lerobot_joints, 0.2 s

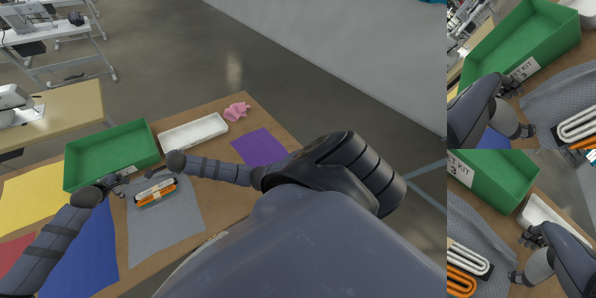R joints 17 14 -42 101 -8 -81 53, 507 -84 54, 0 0 -100, 99 -17 0, 55, tips 15 12 124, 21 82 126, 4 82 125, -12 82 122, -27 84 109. L joints 39 36 -64 91 24 -55 48, 570 155 48, 0 0 -100, -98 17 0, 66, tips 15 -6 124, 21 -87 125, 4 -87 125, -13 -88 122, -27 -88 110. Torso joints 800. Base. Head -40 56. Camera 105 -45 700, 43 -36 -83, -64 -77 0
{"right_j1.pos": 16.6, "right_j2.pos": 13.7, "right_j3.pos": -41.6, "right_j4.pos": 100.7, "right_j5.pos": -7.8, "right_j6.pos": -80.8, "right_j7.pos": 53.0, "right_grip.pos": 57, "right_thumb_x.pos": 15.0, "right_thumb_y.pos": 12.0, "right_thumb_z.pos": 124.4, "right_index_x.pos": 21.2, "right_index_y.pos": 81.7, "right_index_z.pos": 125.7, "right_middle_x.pos": 3.8, "right_middle_y.pos": 81.8, "right_middle_z.pos": 125.4, "right_ring_x.pos": -12.5, "right_ring_y.pos": 82.3, "right_ring_z.pos": 121.6, "right_little_x.pos": -27.5, "right_little_y.pos": 83.9, "right_little_z.pos": 109.2, "left_j1.pos": 39.4, "left_j2.pos": 36.2, "left_j3.pos": -64.0, "left_j4.pos": 91.1, "left_j5.pos": 24.4, "left_j6.pos": -55.1, "left_j7.pos": 47.8, "left_grip.pos": 68, "left_thumb_x.pos": 14.8, "left_thumb_y.pos": -6.3, "left_thumb_z.pos": 124.1, "left_index_x.pos": 21.2, "left_index_y.pos": -86.8, "left_index_z.pos": 124.9, "left_middle_x.pos": 3.8, "left_middle_y.pos": -87.3, "left_middle_z.pos": 125.2, "left_ring_x.pos": -12.6, "left_ring_y.pos": -88.0, "left_ring_z.pos": 121.6, "left_little_x.pos": -27.1, "left_little_y.pos": -88.1, "left_little_z.pos": 109.5, "t1.pos": 800.3, "forward.pos": 0.0, "left.pos": 0.0, "turn_left.pos": 0.0, "pan.pos": -39.8, "tilt.pos": 55.9}

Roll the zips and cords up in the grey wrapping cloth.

{"right_j1.pos": 16.4, "right_j2.pos": 13.1, "right_j3.pos": -42.0, "right_j4.pos": 99.2, "right_j5.pos": -8.5, "right_j6.pos": -79.6, "right_j7.pos": 53.5, "right_grip.pos": 47, "right_thumb_x.pos": 14.9, "right_thumb_y.pos": 17.2, "right_thumb_z.pos": 124.3, "right_index_x.pos": 21.3, "right_index_y.pos": 77.5, "right_index_z.pos": 125.6, "right_middle_x.pos": 3.8, "right_middle_y.pos": 77.6, "right_middle_z.pos": 125.3, "right_ring_x.pos": -12.5, "right_ring_y.pos": 78.0, "right_ring_z.pos": 121.6, "right_little_x.pos": -27.5, "right_little_y.pos": 78.9, "right_little_z.pos": 109.2, "left_j1.pos": 39.8, "left_j2.pos": 34.9, "left_j3.pos": -64.2, "left_j4.pos": 88.7, "left_j5.pos": 24.5, "left_j6.pos": -54.2, "left_j7.pos": 47.1, "left_grip.pos": 56, "left_thumb_x.pos": 14.8, "left_thumb_y.pos": -11.5, "left_thumb_z.pos": 124.1, "left_index_x.pos": 21.2, "left_index_y.pos": -80.9, "left_index_z.pos": 124.9, "left_middle_x.pos": 3.8, "left_middle_y.pos": -82.3, "left_middle_z.pos": 125.2, "left_ring_x.pos": -12.7, "left_ring_y.pos": -83.7, "left_ring_z.pos": 121.7, "left_little_x.pos": -27.3, "left_little_y.pos": -86.0, "left_little_z.pos": 109.3, "t1.pos": 800.3, "forward.pos": 0.0, "left.pos": 0.0, "turn_left.pos": 0.0, "pan.pos": -39.8, "tilt.pos": 55.9}
